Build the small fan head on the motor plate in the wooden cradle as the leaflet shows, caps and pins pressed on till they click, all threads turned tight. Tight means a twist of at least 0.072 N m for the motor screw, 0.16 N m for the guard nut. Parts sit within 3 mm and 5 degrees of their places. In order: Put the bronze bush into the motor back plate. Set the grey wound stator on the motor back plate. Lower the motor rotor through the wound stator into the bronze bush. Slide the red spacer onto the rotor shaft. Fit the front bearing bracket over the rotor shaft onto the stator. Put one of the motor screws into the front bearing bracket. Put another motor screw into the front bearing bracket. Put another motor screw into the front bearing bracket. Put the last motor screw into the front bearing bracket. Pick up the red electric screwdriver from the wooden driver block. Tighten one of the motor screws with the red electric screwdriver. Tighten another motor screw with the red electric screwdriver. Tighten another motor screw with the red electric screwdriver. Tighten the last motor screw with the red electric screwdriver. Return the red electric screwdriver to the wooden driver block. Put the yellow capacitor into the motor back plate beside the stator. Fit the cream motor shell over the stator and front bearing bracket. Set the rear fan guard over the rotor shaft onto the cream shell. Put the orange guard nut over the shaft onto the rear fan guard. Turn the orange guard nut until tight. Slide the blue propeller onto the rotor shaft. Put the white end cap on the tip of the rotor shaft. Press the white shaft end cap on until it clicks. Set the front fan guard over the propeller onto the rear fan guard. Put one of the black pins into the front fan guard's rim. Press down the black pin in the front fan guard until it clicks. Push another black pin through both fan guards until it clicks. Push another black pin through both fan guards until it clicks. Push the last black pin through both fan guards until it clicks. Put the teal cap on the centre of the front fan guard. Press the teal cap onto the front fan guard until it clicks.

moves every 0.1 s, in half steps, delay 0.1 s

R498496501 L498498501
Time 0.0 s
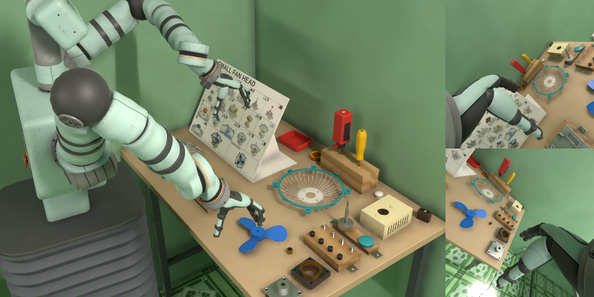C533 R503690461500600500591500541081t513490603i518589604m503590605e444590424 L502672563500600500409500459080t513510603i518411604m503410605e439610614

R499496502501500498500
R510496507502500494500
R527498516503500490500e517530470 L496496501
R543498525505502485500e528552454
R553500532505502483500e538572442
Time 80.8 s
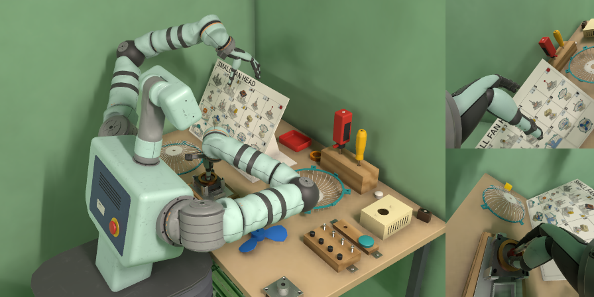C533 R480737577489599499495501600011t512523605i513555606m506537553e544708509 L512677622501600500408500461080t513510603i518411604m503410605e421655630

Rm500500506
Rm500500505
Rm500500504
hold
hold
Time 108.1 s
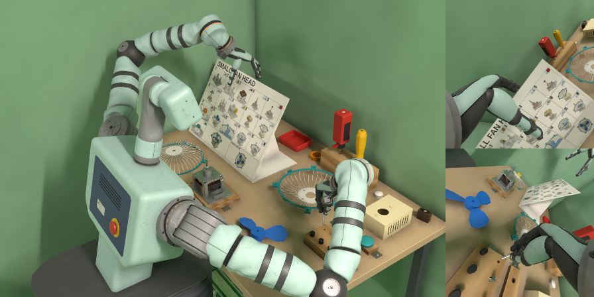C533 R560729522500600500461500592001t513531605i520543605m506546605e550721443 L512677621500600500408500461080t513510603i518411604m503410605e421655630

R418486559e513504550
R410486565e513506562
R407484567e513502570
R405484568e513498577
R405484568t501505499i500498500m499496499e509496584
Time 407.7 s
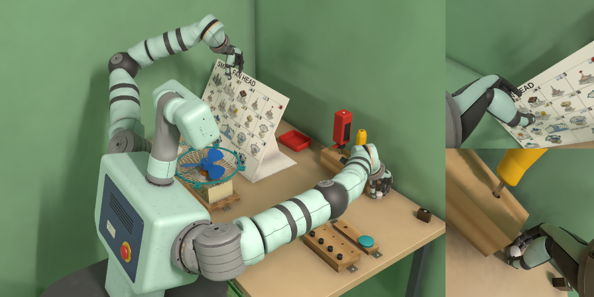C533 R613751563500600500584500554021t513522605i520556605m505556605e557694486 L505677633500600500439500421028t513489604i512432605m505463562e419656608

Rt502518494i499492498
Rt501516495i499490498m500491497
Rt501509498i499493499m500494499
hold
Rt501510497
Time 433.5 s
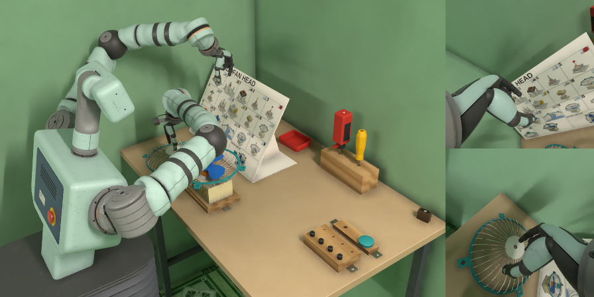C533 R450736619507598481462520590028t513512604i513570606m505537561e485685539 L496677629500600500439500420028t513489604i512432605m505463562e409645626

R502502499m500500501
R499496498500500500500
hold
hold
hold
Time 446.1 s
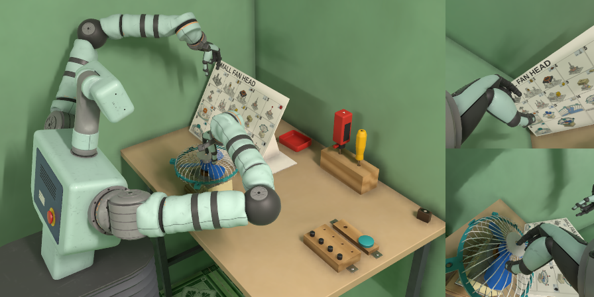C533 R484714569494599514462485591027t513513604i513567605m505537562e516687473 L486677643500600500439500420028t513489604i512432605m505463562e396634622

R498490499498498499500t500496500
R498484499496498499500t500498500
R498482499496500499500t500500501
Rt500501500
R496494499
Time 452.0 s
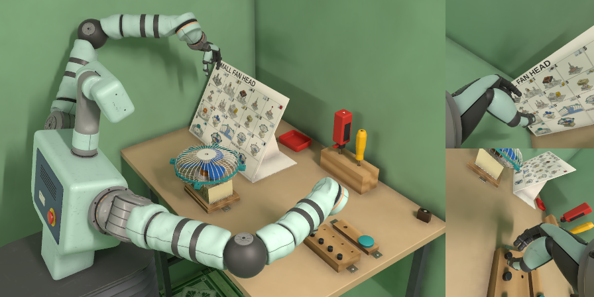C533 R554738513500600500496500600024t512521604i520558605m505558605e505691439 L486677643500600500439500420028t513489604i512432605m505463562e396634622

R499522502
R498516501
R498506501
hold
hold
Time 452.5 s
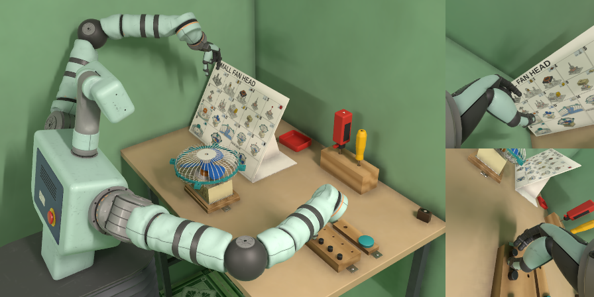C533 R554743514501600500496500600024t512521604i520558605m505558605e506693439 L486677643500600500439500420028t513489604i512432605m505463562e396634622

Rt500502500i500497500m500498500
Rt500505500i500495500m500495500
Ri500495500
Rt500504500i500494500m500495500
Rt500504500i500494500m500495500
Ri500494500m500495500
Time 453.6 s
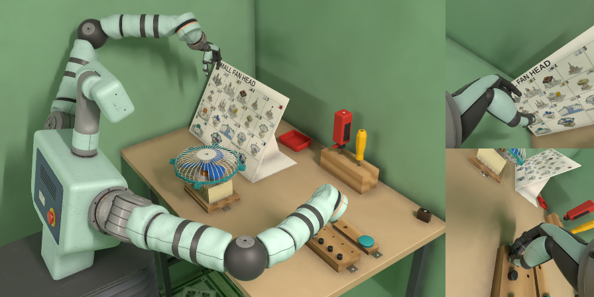C533 R554743514501600500496500600009t512525605i520548605m505546606e506693439 L486677643500600500439500420028t513489604i512432605m505463562e396634622

Rt502515495i498492498m500497497
Rt501513496
hold
Ri498492497
hold
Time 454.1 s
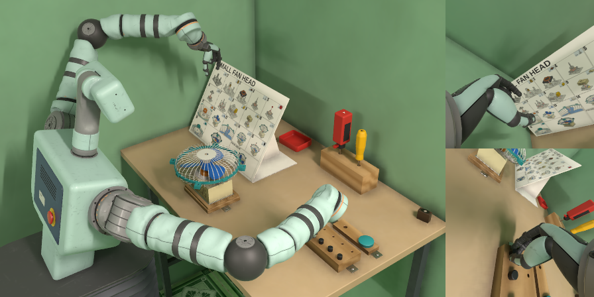C533 R554743514501600500496500600006t512529604i520548606m506547605e506693439 L486677643500600500439500420028t513489604i512432605m505463562e396634622

hold
R496484499
R496472499
R498464501
R494462505
R485468514
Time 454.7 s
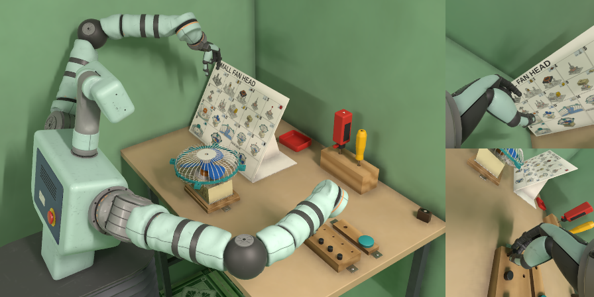C533 R554739514501600500496500600006t512529604i520547606m506547605e505692439 L486677643500600500439500420028t513489604i512432605m505463562e396634622

R473474529
R453470553502500501500
R437464573504500499500
R428460583t502513496m499495498
R425460586t502514495i498491496m499494497e518492537
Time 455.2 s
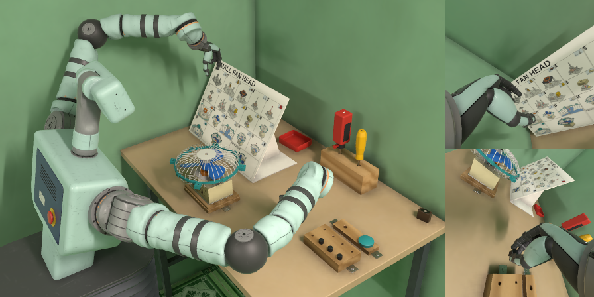C533 R543730527501600501496499600006t512529604i520547606m506547605e507689443 L486677643500600500439500420028t513489604i512432605m505463562e396634622

R426460587504498499500t502516494i498490496m499493497e521490544
R426460587t502517494i498489496e522490552
R425460586
R425458586504500499500
R428460583
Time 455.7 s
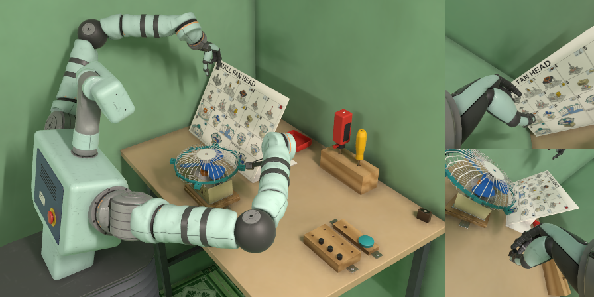C533 R523720551502600503495497600005t512529604i521547606m505546605e513685457 L486677643500600500439500420028t513489604i512432605m505463562e396634622

R431462580504500499500
R443476565
R460492544
R476512524t503513495i497491496m500495497
R486524511t503511497i497492497m500496498
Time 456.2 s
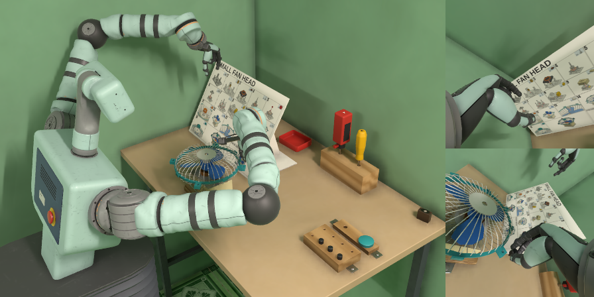C533 R509714568502600505495495600004t512530604i521547606m505546605e515683471 L486677643500600500439500420028t513489604i512432605m505463562e396634622

R495518503
R498504499502500501500
Ri498491497
hold
hold
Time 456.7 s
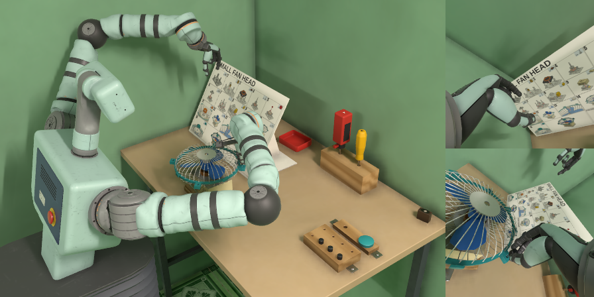C533 R508718570502600506495494600005t512529604i521548606m505546604e515685472 L486677643500600500439500420028t513489604i512432605m505463562e396634622

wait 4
R499498498
hold
hold
hold
R498500499499500502500
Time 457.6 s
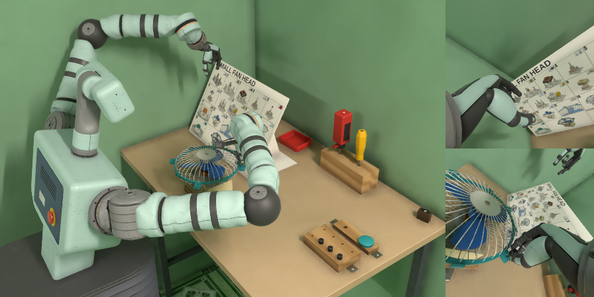C533 R508718570502600506495494600005t512529604i521547606m505546604e515685472 L486677643500600500439500420028t513489604i512432605m505463562e396634622

R502502501498500508500
R504504499495500509500
R501504498t502512496i497490496m500497499
R498502499
R498502499
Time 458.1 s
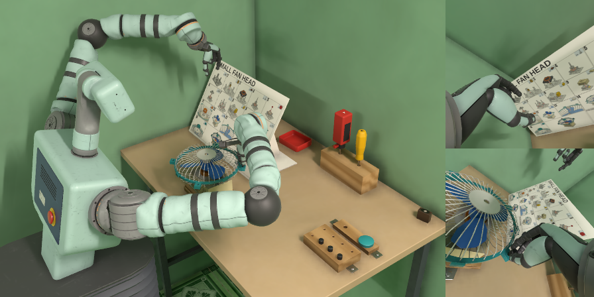C533 R508720570497600504495496600005t512529604i521547606m505546605e516686472 L486677643500600500439500420028t513489604i512432605m505463562e396634622

R498502499
R498504499
R498504499t502514495i497490496m500496498
Rt503515494i497489495m500495497
Rt503517493i497488495
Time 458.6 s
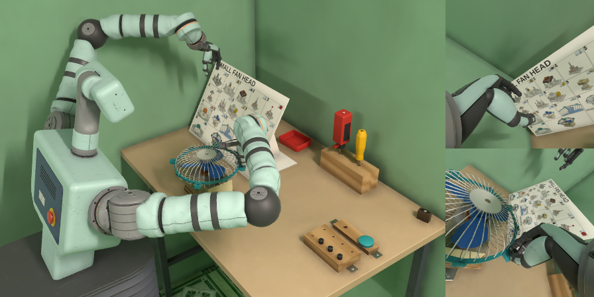C533 R508721570497600504496496600005t512529604i520547606m505546605e516687472 L486677643500600500439500420028t513489604i512432605m505463562e396634622

hold
hold
R499502498t503517493i496487495m500494497
R499504498t504520492i496485494m500492497
R498506499t504521491i496484493m500491496
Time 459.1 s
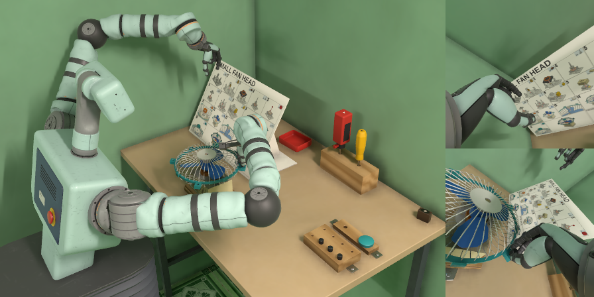C533 R508721570497600504496496600004t512530604i521548606m505547605e516687472 L486677643500600500439500420028t513489604i512432605m505463562e396634622

R498506499
R499506498
R499508498
Rt504520491i493489495m499491494
R498508499
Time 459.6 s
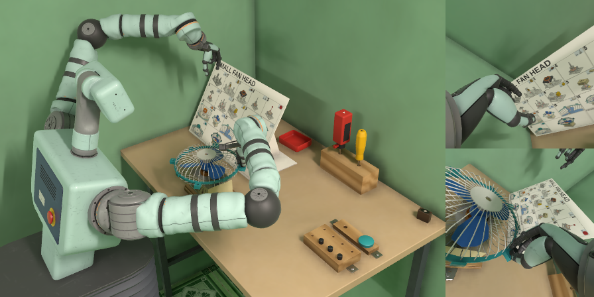C533 R508722570498600504496496600001t510532603i524545605m505546605e516687472 L486677643500600500439500420028t513489604i512432605m505463562e396634622

hold
R501508498
R500508500
R500510500
Rt504517493i496484494m500491496
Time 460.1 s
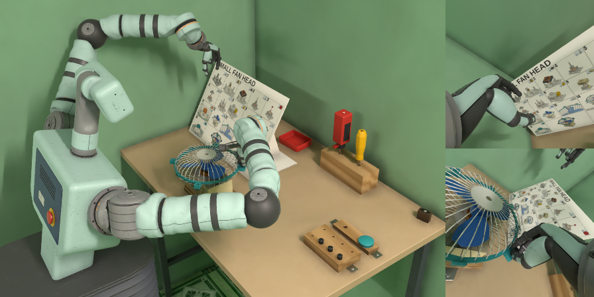C533 R508722570498600504495496600002t511534602i521550606m504546604e516688472 L486677643500600500439500420028t513489604i512432605m505463562e396634622

hold
hold
hold
hold
hold
hold
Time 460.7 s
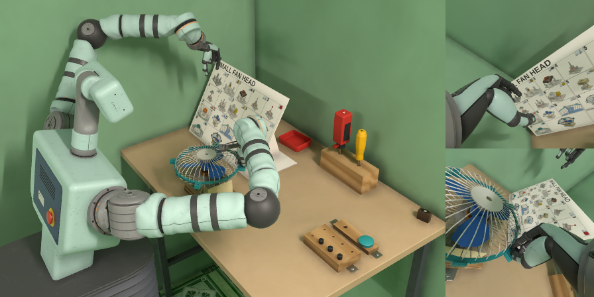C533 R508722570498600504495496600001t511534602i520550607m503546604e516688473 L486677643500600500439500420028t513489604i512432605m505463562e396634622

R500510500
hold
R498510499
hold
R497510497
hold
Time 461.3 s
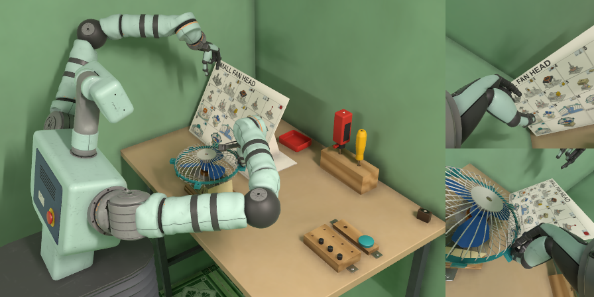C533 R508722570498600504495496600001t511534602i520550607m503545604e516688473 L486677643500600500439500420028t513489604i512432605m505463562e396634622

R499512498t502517493i497483493m501492496
R499510496
R501510496
hold
R501510498
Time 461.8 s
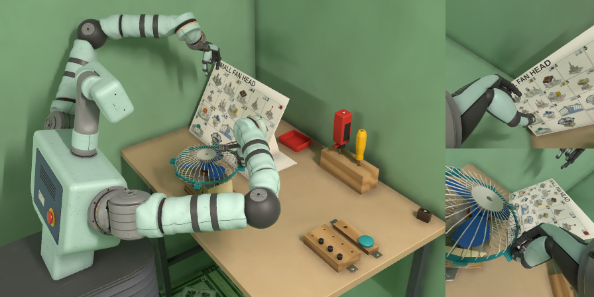C533 R508722570498600504495496600001t510534602i522549606m504546604e516688472 L486677643500600500439500420028t513489604i512432605m505463562e396634622

R502512499
hold
R500510500
hold
R498512499
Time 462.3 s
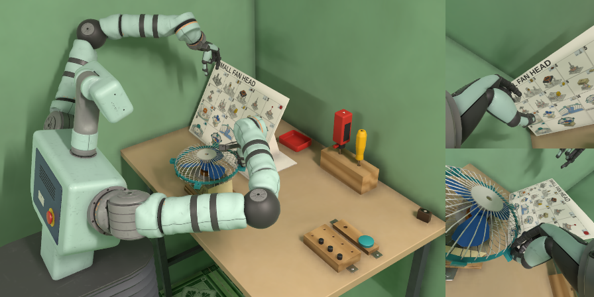C533 R508722570498600504495496600001t510534602i522549606m504546604e516688472 L486677643500600500439500420028t513489604i512432605m505463562e396634622

L500498500
hold
hold
R498500499
R499502498
hold
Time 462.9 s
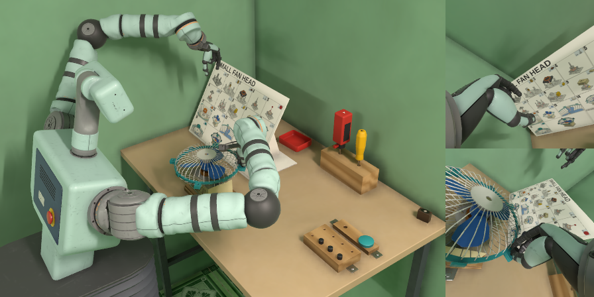C533 R508722570497600504496496600001t510534602i522549606m504546604e516688473 L486677643500600500439500420028t513489604i512432605m505463562e396634622

hold
hold
hold
hold
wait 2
R498498499
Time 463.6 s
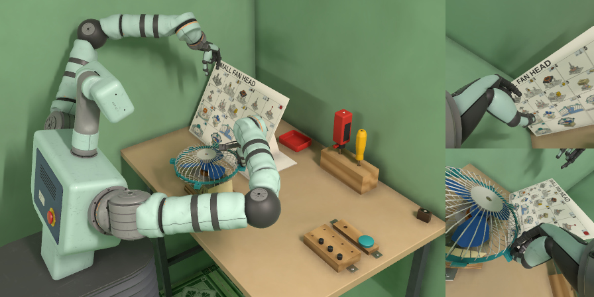C533 R508722570498600504496496600001t510534602i522549606m504546604e516688472 L486677643500600500439500420028t513489604i512432605m505463562e396634622

hold
hold
hold
R498498499
hold
R498498499
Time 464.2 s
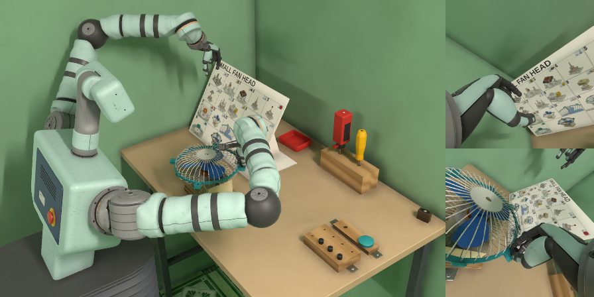C533 R508722570497600504496496600001t509534602i522548606m504546605e516687473 L486677643500600500439500420028t513489604i512432605m505463562e396634622

hold
Rt503512495i497489496m500493496
R499502498t501504499i499497499m500498499
R499504498t500499500i500501500m500501500
Rt500499500i499502500m500502500
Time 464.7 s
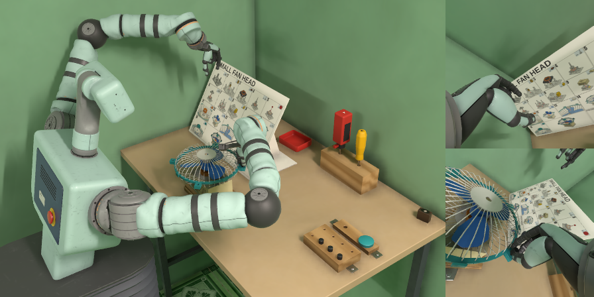C533 R508722570498600504496496600003t509533603i522549606m504547605e516687472 L486677643500600500439500420028t513489604i512432605m505463562e396634622

Rt500498500i499502500m500502500
Rt500498500i500502500m500503500
R498500499t501494500i500506499m500506500
Rt503492501i499506499m501506500
Rt503492501i498503499
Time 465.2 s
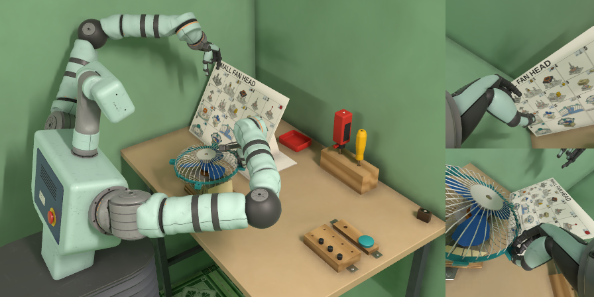C533 R508723570497600504496496600015t510527603i521555606m504553605e516688472 L486677643500600500439500420028t513489604i512432605m505463562e396634622

Rt502497502m501502501
hold
Ri500499500
hold
Rt501500500
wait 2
R498482499
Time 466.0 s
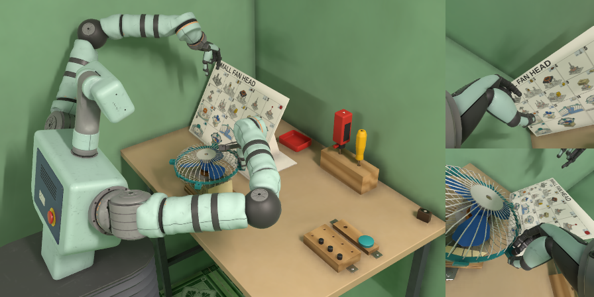C533 R508723570497600504495496600019t513523605i520555605m505555606e516688472 L486677643500600500439500420028t513489604i512432605m505463562e396634622

R498470501
R497476510499500498500
R497488518497500497500
R496496522495500496500
R496496522t500498500i500502500m501503500
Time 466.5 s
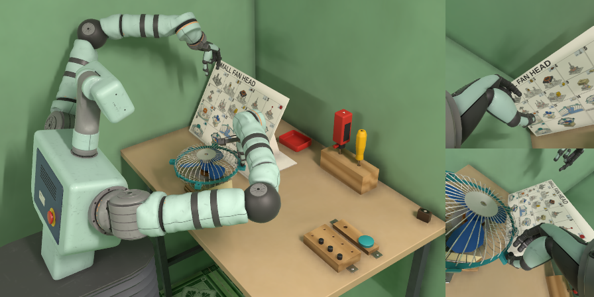C533 R508719573499600502495498600019t513523605i520555605m505555606e516685477 L486677643500600500439500420028t513489604i512432605m505463562e396634622

R495498511499500498500t500497500i500503500m501504500
R498498501t500497500
Rt500497500
hold
hold
